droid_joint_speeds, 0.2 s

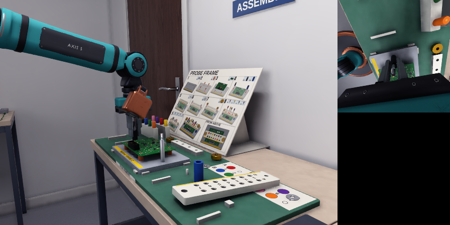R joints -8 -12 116 0 75 102, 524 64 64, 0 0 -100, 100 -7 0, 17. Camera 178 -729 265, 51 84 -16, 85 -52 -3

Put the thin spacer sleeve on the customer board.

[0.00, 0.00, 0.00, 0.00, 0.00, 0.00, 0.69]
